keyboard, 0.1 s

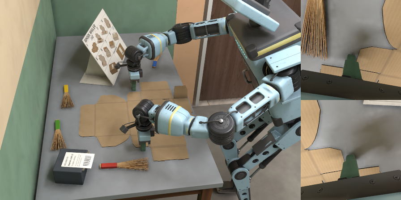R -63 1050 1500, 0 100 0, -14 0 99, 0. L -6 1050 1055, 0 100 0, -13 0 99, 0. Base. Camera 1062, 1 60 80, 100 -2 0

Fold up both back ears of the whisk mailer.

R> d1 r1 s3 L> r1 w4
